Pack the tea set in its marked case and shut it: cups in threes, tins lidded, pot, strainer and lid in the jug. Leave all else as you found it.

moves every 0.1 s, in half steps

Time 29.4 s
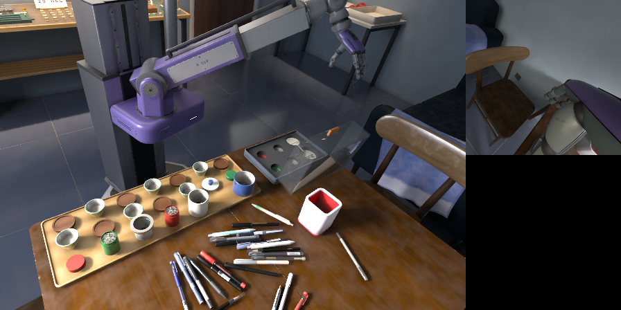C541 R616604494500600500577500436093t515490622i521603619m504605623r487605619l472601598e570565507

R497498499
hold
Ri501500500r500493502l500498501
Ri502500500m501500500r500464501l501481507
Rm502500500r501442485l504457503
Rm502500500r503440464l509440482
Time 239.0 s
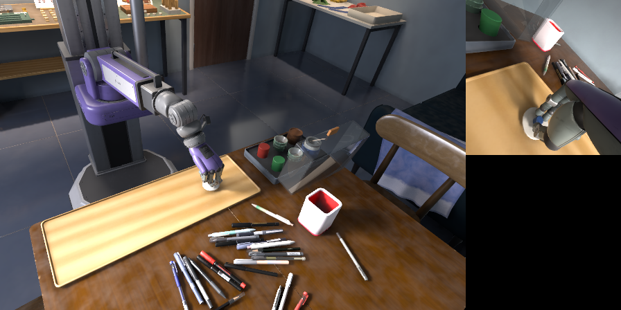C541 R502670406500600500577500436011t515535621i524561623m506560622r491532578l482532570e461622439

R498496501m500497499r500499496
R498482501t500505498i500497499m500495498r500499496l501499496
R500462500t501507498i500496499r500499496l502500496
R506434504t501508498i500496499m499495498r500499496l502500496
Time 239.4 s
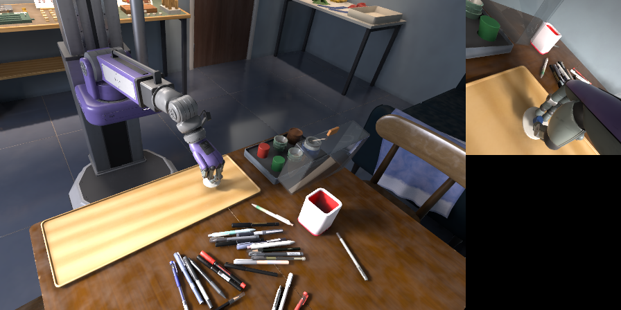C541 R502664406500600500577500436009t516536621i523560622m507559622r491530573l483531563e461619439

R516416510500498500500t501508497m499495498r500499496l501500496
R537410522500496500500t500509497i499496499r500499496l500499496
R562416534t501510496i499495499m500494497r500499496l500500497
R585438545500496500500t501511496i499494499m500493497r500499496l500500498
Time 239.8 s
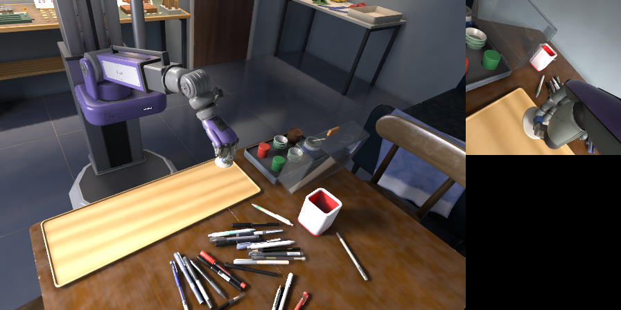C541 R513646412499600500578500438007t516537621i523560622m506559622r492529568l483530559e469604442

R597464552r500500496l500501498
R605482555501496497500t501513495i499493498m500493497r500500496
R606494557501496497500r500500496
R609498558499496498500
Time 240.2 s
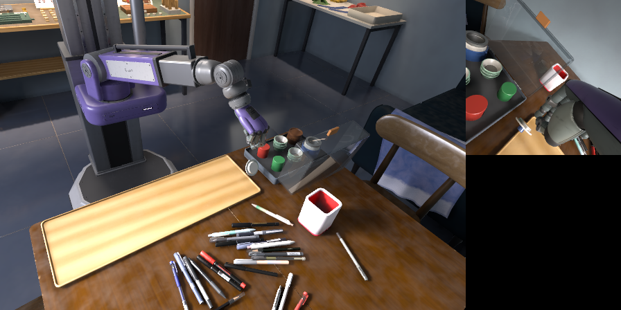C541 R536643424499600500580500440000t516545618i523555621m506553620r492529565l483531556e488599450

R608500556500496500500t500506498m499498500
R603498554502496499500t499492504i501507502m500505503r499503513l499501514
R563498533501496497500t499495504i501504501m500501503
R520498513t499498503i501502501m501499502
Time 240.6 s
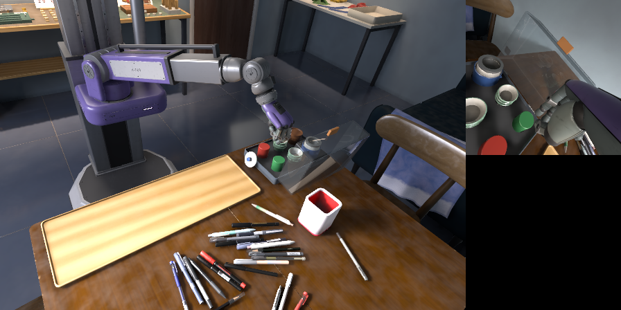C541 R553643433499600500581500442002t515540622i524560622m506556623r491531577l482532568e507599457

Rt500503501i500498500m500496501r500501503
Ri500499500m500496500
Rt500502500i500496499
R495496498t500496500i500499500m500504500
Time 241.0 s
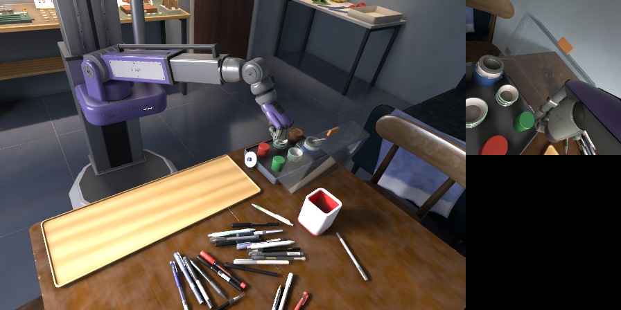C541 R553643433500600500582500442000t515542622i524557622m506553624r491532578l482532570e506599457

R483492493t500492499i500503500m500508499
R471492487t500489499i500507501m500511499
R466498486t500490500i500508501m500509500
R471504486
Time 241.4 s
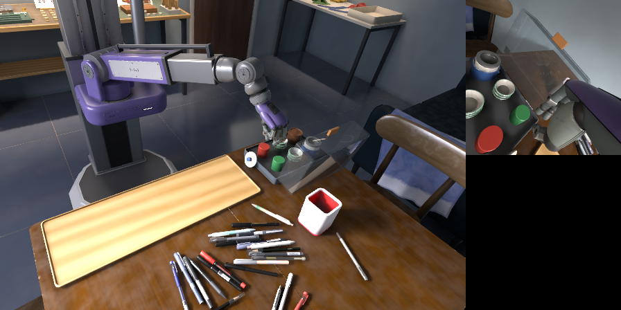C541 R548643430500600500582500442018t515531622i524564623m506564623r491532578l482532570e502599456

hold
R495498498m500501500
hold
hold
R481508498512504488500t500499500i500501500m500501500
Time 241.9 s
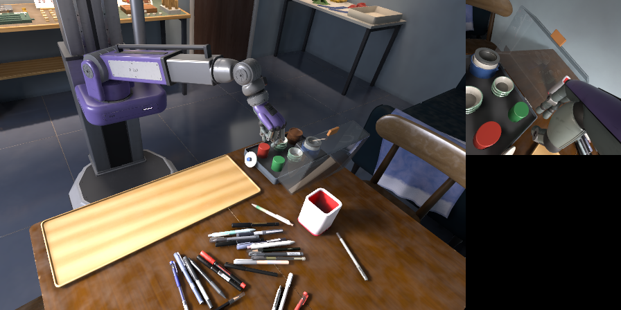C541 R547643429500600500582500442021t515530622i524565623m506565623r491532578l482532570e500599455

R467518496523508475500t500497500i500503500m500503500
R457524494530512470500
R455526495531512467500
R455526495532512466500
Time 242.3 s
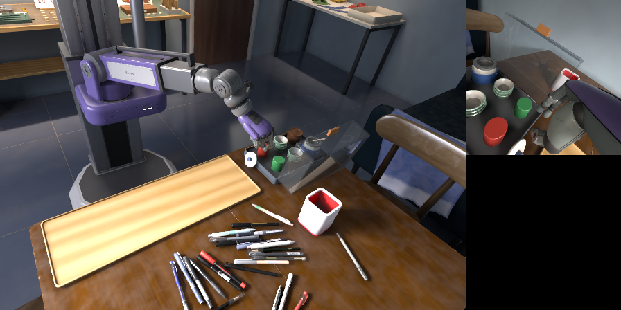C541 R540648429521596519577496436026t515527622i524568623m506568623r491532578l482532570e486607449

R455528495534512465500
R456530497532512466500
R456528497532512466500
R463524498532512466500
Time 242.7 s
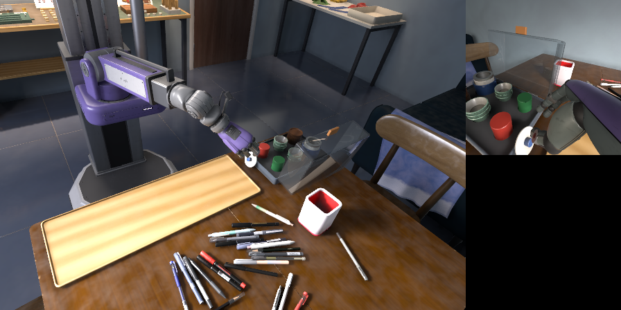C541 R532654429546580538569494428027t515527622i524568623m506568623r491532578l482532570e469621445

R472522498531512467500
R478528500524510472500
R481536503519508480500
R492542506515506486500
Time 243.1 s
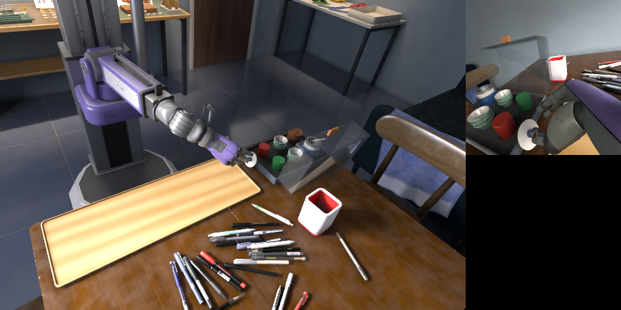C541 R527660430564561547562495422027t515527622i524568623m506568623r491532578l482532570e459634445

R501540506513504489500
R502524504505502493500
hold
R498498501500500500500
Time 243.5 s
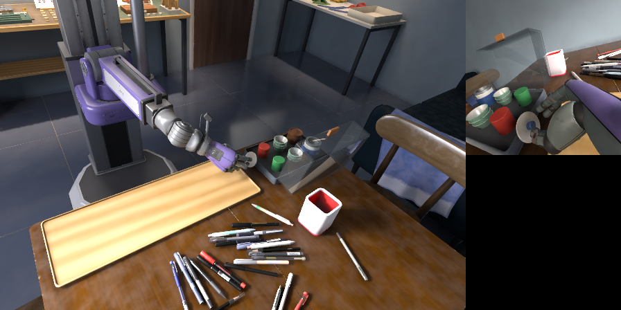C541 R528666431568554549560495420027t515527622i524568623m506568623r491532578l482532570e458641445

hold
R498500501
R505504506
R514510511
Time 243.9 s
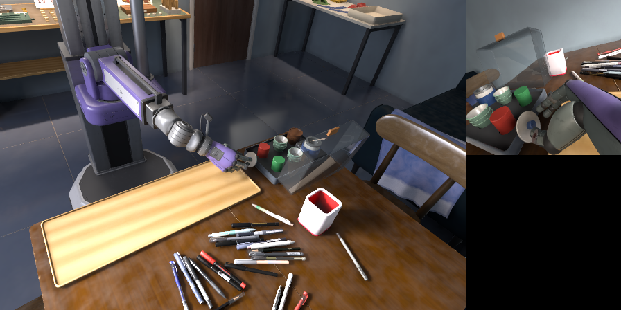C541 R529666431568555549560496420027t515527622i524568623m506568623r491532578l482532570e459641446

R515512513
R512510510
R508506507
R504504504t500503500i500496500m500498500
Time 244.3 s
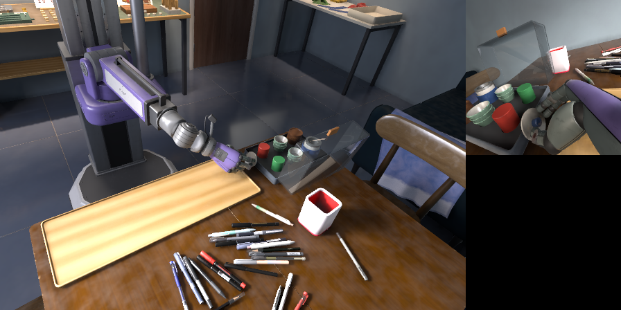C541 R532669433568555549561496421027t515527622i524568623m506568623r491532578l482532570e461643447

Rt500506500i500493499m500494500
R500498500t500506500i500492499
Rt500505500i500494499m500494500
Rt500505500m500494500
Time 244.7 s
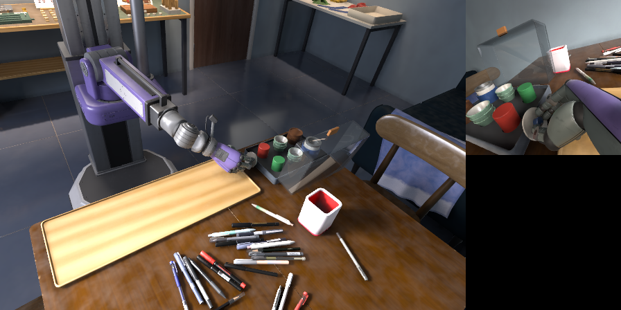C541 R532669433568555549561496421014t515533622i524560622m506562623r491532578l482532570e462643447

R498498501t500504500i500497500m500495500
Rt500502500m500499500
Rt500505498i499499500m500497498r500499499
Rt501511496i499496499m499494497r500499496l501500497
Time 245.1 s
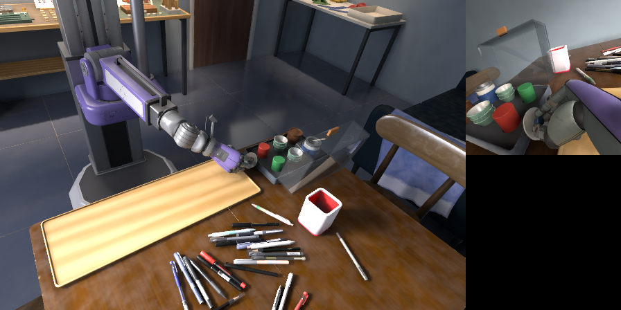C541 R532669434568555549561496421009t515535622i524558622m507560623r491531578l482532570e462643447

Rt501512495i499495499m499492497l502499496
Rt501509496i499496499m500494497r500499496
R497492499t501510497i499496499m500492498r500499496l502500496
R497486499m500493497r500499496l501499496
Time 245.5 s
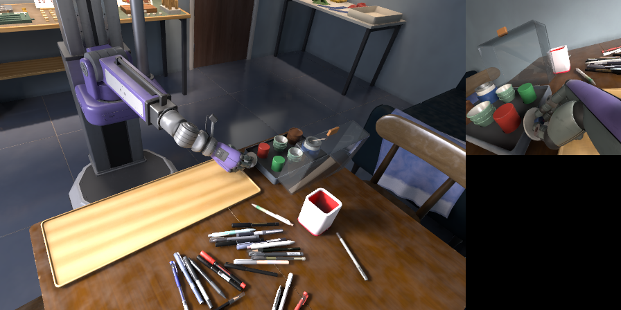C541 R532668433568555549560496420008t515535622i523557622m506559623r491530574l483531564e462643447

R497478499497500504500t500510497r500499496l501499496
R497470499493498508500r500499496l501499496
R497458499488496512500r500499496
R497450499486496516500r500499496l500500498
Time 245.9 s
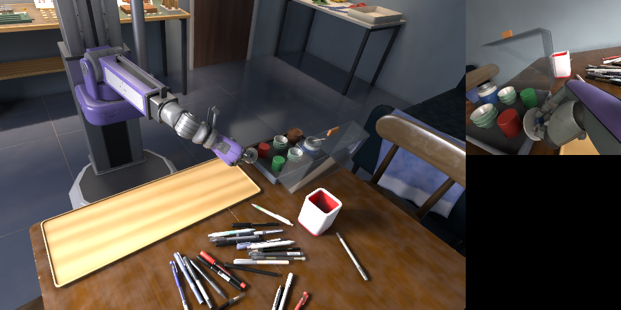C541 R532661433563563546562495422007t515535622i523557622m506559623r492529569l484530559e463635448

R498454501480494523500r500499496l500501498
R501460502474494528500t501512495m499492497r500500496
R504458503472494529500t501514495i499496499r500500496l500501499
R509456505472494529500t500512495
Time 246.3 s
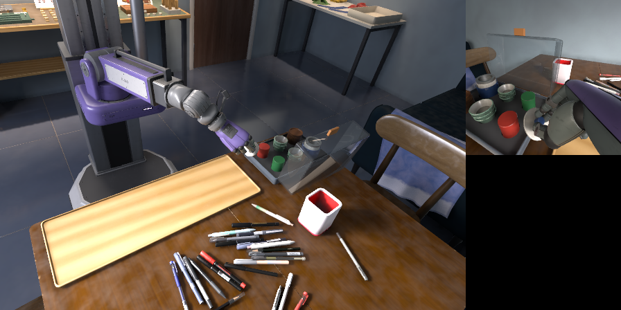C541 R532654433549579537566494425007t515536622i523557622m506559623r492528566l483531557e468621450

R523456511473492531500t500513495m500491496r500500497
R540460518471492532500t500511496m500492497
R563470523473494531500t501513495m500491496
R578482526476494528500t500511496i500496499m500492497
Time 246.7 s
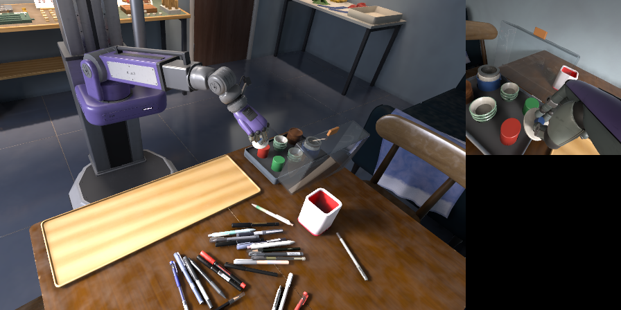C541 R542647436524595519571496430007t515536622i523557622m506559623r492528565l483531557e484607456

R587492531479494521500t500510497i500497499m500493497r500501498
R590496534482496518500
R590498534486496516500
R592498533486496516500t500510496
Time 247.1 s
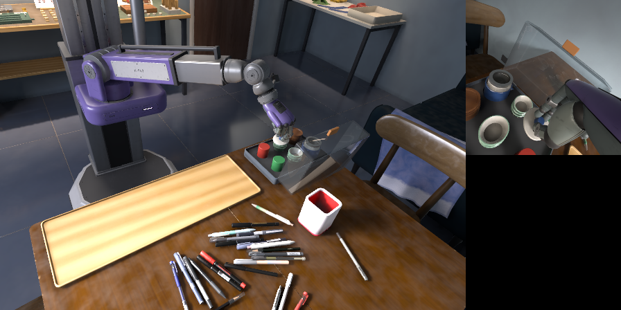C541 R561646443509599507574498433007t515536622i524556622m506559623r492529564l483531557e508603465

R592498533486496516500
R592496533485496514500
R584496530486496516500
R576498527484496517500
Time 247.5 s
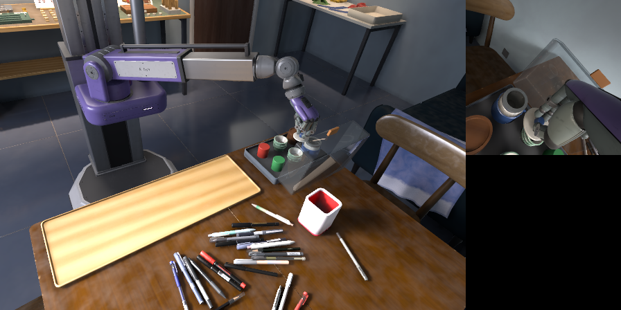C541 R578646449498600497576500435007t515536622i524556622m506559623r492529564l483531557e532601473

R565500524487496513500
R558502523489498510500
R544508516
R530512512
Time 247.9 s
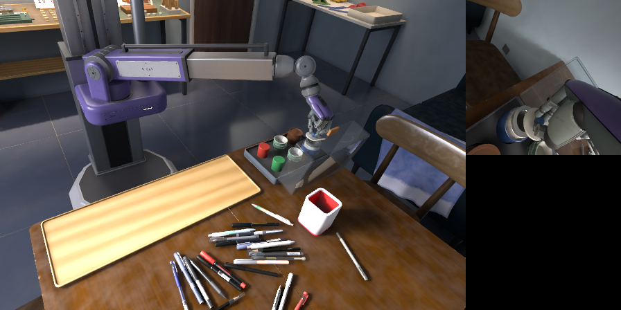C541 R591648453490599489577501436007t515536622i524556622m506559623r492529564l483531557e548601479

R513508505
hold
hold
R498496501
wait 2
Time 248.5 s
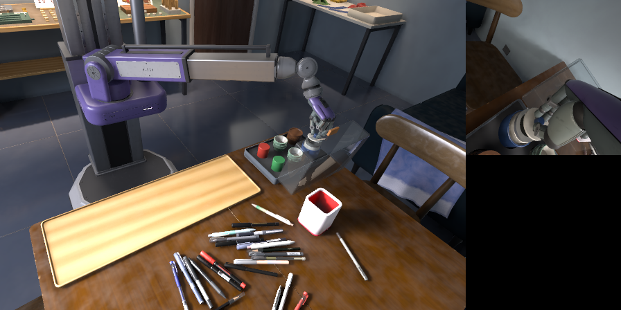C541 R593649454490599489577501436007t515536622i524556622m506559623r492529564l483531557e550603480

R496500502503500496500
R496504502507500492500
R495506503510500488500
R496504502508500489500
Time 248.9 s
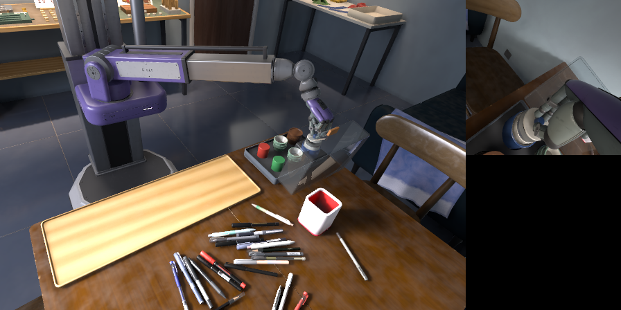C541 R593650454496600494577499436007t515536622i524556622m506559623r492529564l483531557e547604479

R497504499i499498499m500492496
R497506499502500499500
R497508499
R497508499
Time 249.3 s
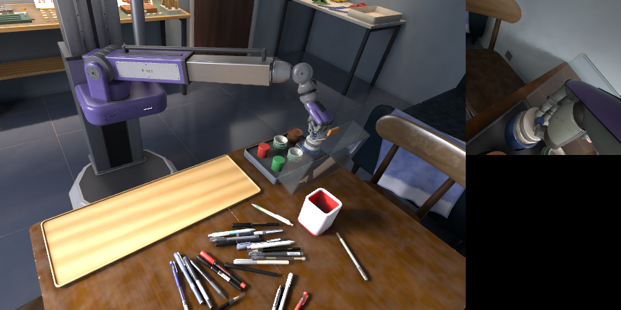C541 R593652454497600495577499436008t515536622i523557621m507559623r492529564l483531557e546606478

R498508501
R498504501
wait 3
R498500501
R498502501
R498498501
Rt500511496i500497499m499491496
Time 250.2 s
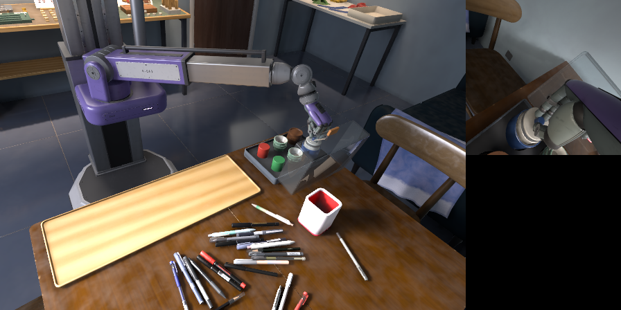C541 R593654454497600495577499436007t515536622i523557621m507559623r492529564l483531557e546607478

R497498499
hold
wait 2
Rt500510497i499498500
Rt500504499i500499500m500496499r500500499
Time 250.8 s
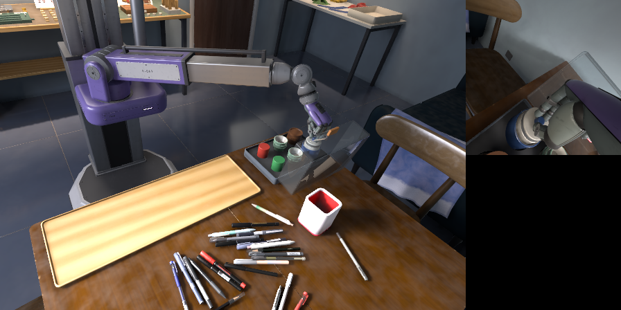C541 R593654454497600495577499436007t515536622i524557622m506559623r492529564l483531557e546607478

Rt500499500i500500499m500501500r500500499l501500500
Ri500501500r499500500l500500499
Rr499500500l499500500
Rt500499500i500501500m500501500r500500499l500500501
Rt500498500i500502500m500502500r501500500
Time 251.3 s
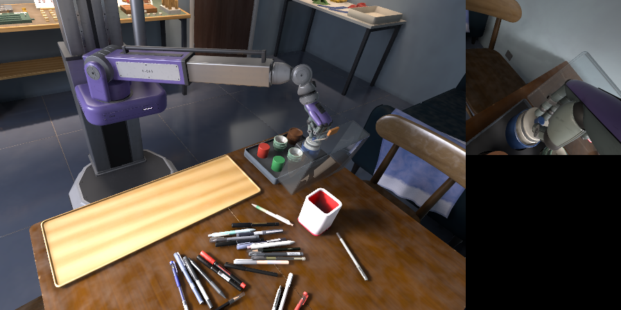C541 R593654454497600495577499436011t515534622i524558622m506561623r492529564l482531556e546607478

Rt500497500m500503500l501500500
Rm500502500
hold
Ri500499500
R496484500503500496500i500498500m500499500
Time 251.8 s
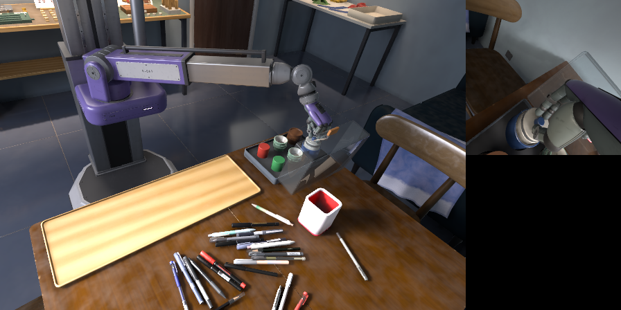C541 R593654454497600495577499436015t515532622i524560622m506563623r493529565l483531556e546607478

R496464500505500491500i500497500
R496436497502502490500t500499500i500501500m500501500r499500503l500500502
R496410497496506493500i500504501r499501506l500500509
R496390493495512494500i500505501l500499509
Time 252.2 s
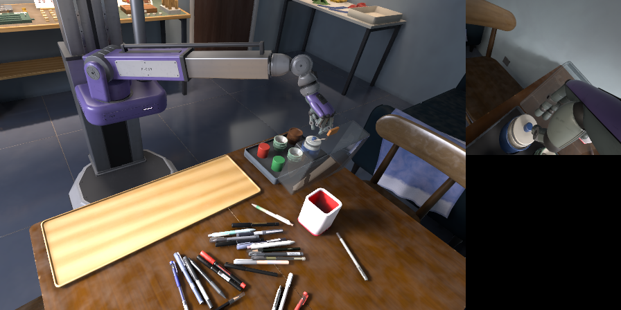C541 R593642454502600496576496435016t515531622i524560622m506564623r492529568l483531559e544598477

R496376484493516495500i500504501l499501507
R492380466493518495500r500501503l500501503
R487388451495518494500i500502500r500501503l500501502
R474418435495516494500r500501503l500501502
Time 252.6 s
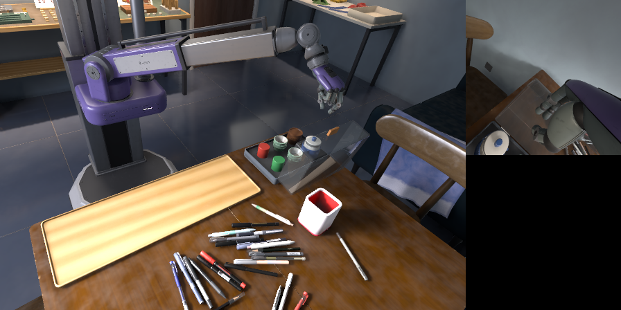C541 R591617447506599491566490426018t515531622i524564623m506564623r492531573l482531565e544577476

R461452421495514494500r499501503l500501502
R456482415495514494500l500501502
R461496417492512493500r500500502l500501502
R496508424493508495500
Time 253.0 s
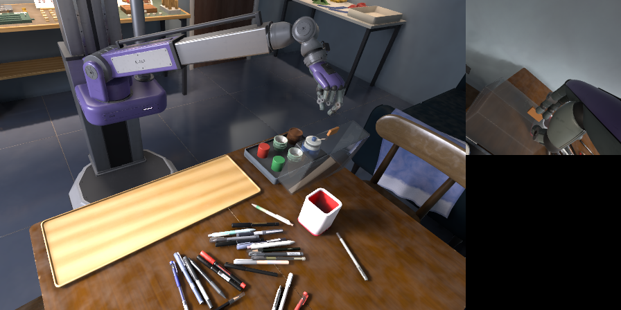C541 R584611429510599486558483420019t515531622i524565623m506564623r491531576l482532568e537574464

R541518433493504495500r500500501
R549518456r500500501l501500503
R522508482
Rl500500501
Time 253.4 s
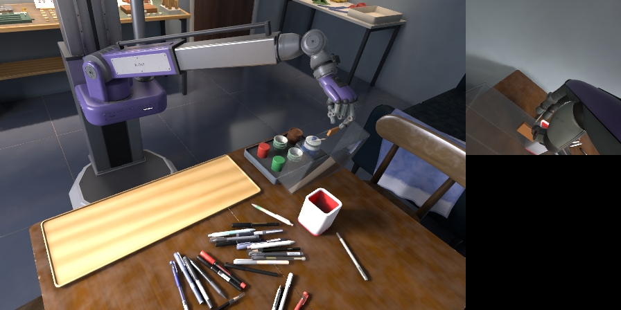C541 R591614419511598483556480420019t515531622i524565623m506564623r491531578l482533570e544578457

R496496502l500500501
hold
hold
R495506503
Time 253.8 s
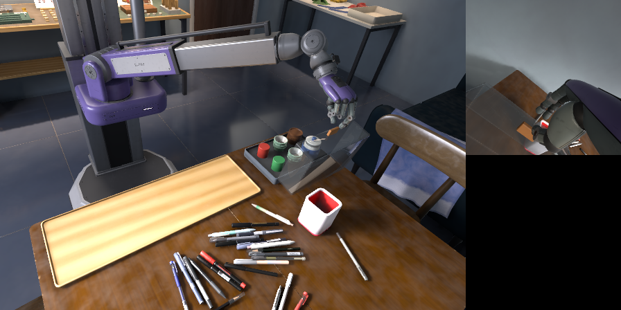C541 R591614419512598483556480420019t515531622i524565623m506564623r491532579l482532571e544578457

R493518504
R494524505
R496522504
R496516504
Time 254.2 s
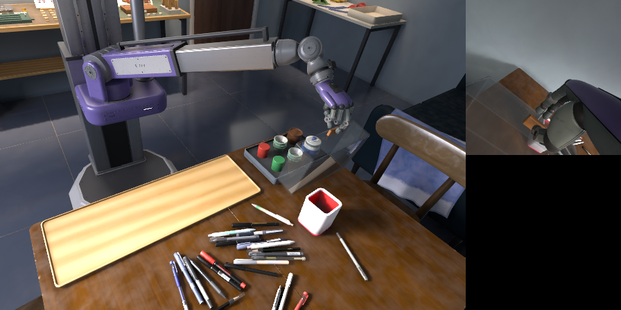C541 R590619420512598483556480420019t515531622i524565623m506564623r491532579l482532571e543582458

R495510503
R496504502
hold
Rt500501500m500497499
Rt500504501i500497500m500494500
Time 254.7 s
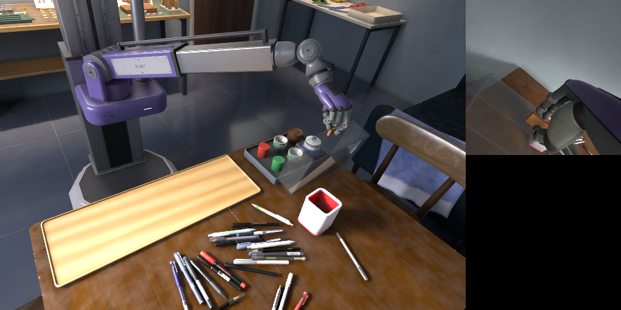C541 R590621421512598483556480420018t515531622i524565623m506564623r491532579l482532571e543584458

Rt500504500
Rt500505500i500496500m500495500
Rt500505500i500496499
Rt500502500i500498500m500499500
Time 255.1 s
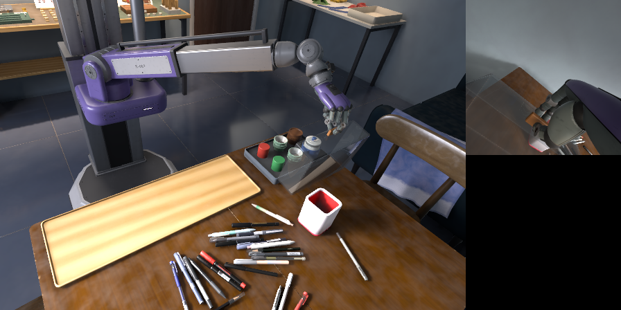C541 R590620421512598483556480420008t515536622i524560622m507558623r491532579l482532571e543584458

Rt500503499i499499500m500497499r500500498l501500499
Rt501507496i499497499m499494497r500499496l501499497
R496498502t501510496i499495499m499493497l501499496
R490494512496500497500t501509496m499493497r500499496l502499496
R482490522493502495500m500493497r500499496l502500496
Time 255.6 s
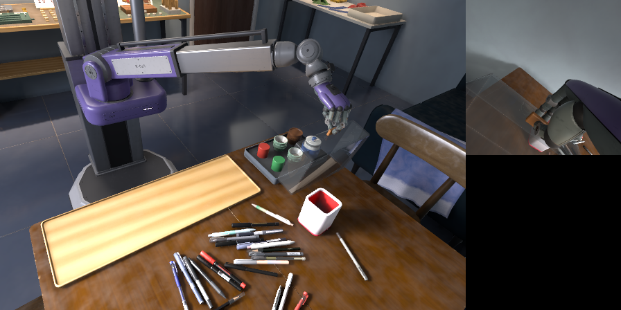C541 R590620421512598482556479420005t515538621i524558622m506557623r492531575l483531566e542584459

R470490539489502492500t501510497i499495499m500492497r500499496l501500496
R463490552487500491500r500499496l501499496
R453494563484500490500r500499496l500499496
R448502570483500488500t501511496r500499496l500500496
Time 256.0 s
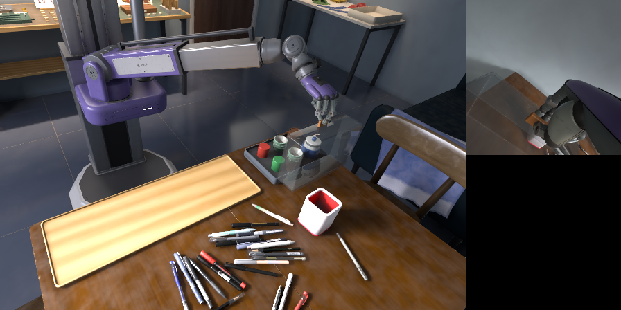C541 R583619431518595473554467422004t515537622i523557622m507556623r492529571l484530561e532587472

R445510574482500486500i500497499r500499496
R447518573480500487500r500499496l501500498
R449528572480500487500r500500496l501500498
R450536570482500486500
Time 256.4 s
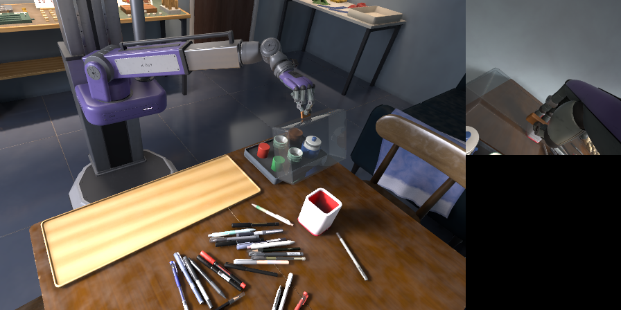C541 R572622446527587460550451428004t515537622i524556622m507556623r492528566l484531557e517598490

R452544566482500486500
R455550562480500487500i499499500r500500497
R459558556480500487500
R461564553482500486500
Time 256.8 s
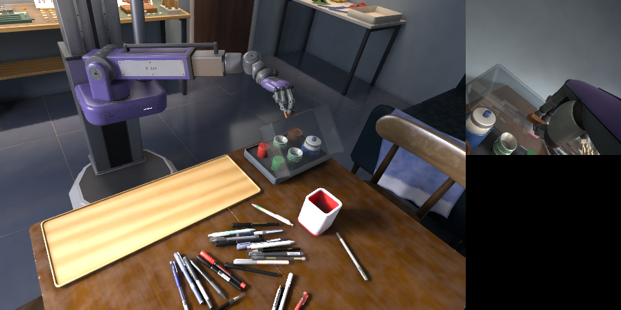C541 R563633460536577447544436437004t515537622i523556621m507555622r492528565l484531556e504615505

R465570546482500486500
R469574542482500486500t501513495m499496499l500500501
R476572532483500488500
R481570525486500489500
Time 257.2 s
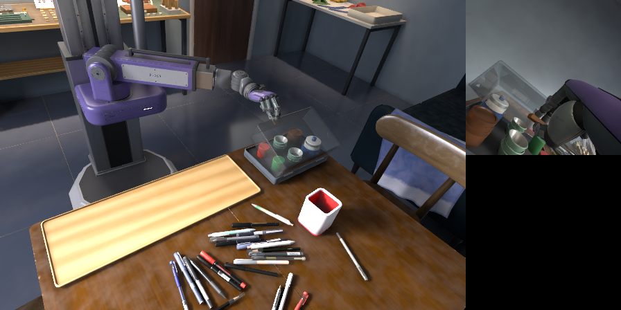C541 R557648469544565437537424447005t515536622i523556621m506555622r492528564l483531556e496636514

R486560518488500490500
R490550512492500493500
R492538506494500496500
R496530504496500496500
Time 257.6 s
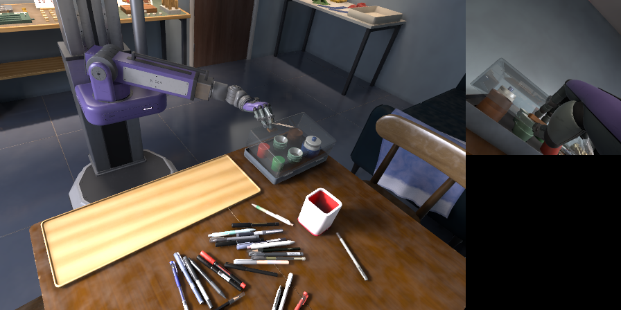C541 R554659472547557432533418454005t515535623i523556621m506555622r492528564l483531556e494649517

R496522502496500497500
R498516501497500499500
R498514501499502498500
R497512499
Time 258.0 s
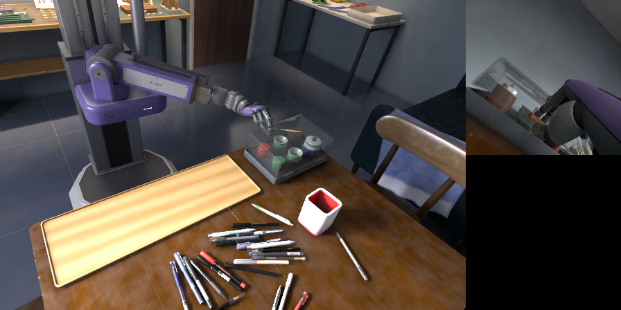C541 R554663472548553430531415457006t515535623i523556622m506556622r492528564l483531556e494654518

R499512498500500500500
R499514498
R500516496
R502516495
